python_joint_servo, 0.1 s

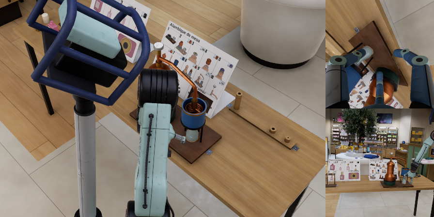R joints -48 23 130 -94 28 15, 346 276 106, 50 0 -87, -44 86 -25, 73, tips 0 -45 147, 38 22 147, -39 22 147. Torso joints 245. Base. Camera -332 -375 1307, 47 49 -73, 72 -70 0
arm.servo_j([-0.835, 0.409, 2.268, -1.643, 0.490, 0.256])
arm.gripper.move(0.073)
arm.move_thumb(0.000, -0.045, 0.147)
arm.move_index(0.038, 0.022, 0.147)
arm.move_middle(-0.039, 0.022, 0.147)
torso.move(0.245)
base.move(0.000, 0.000, 0.000)

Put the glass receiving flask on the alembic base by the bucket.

finish()
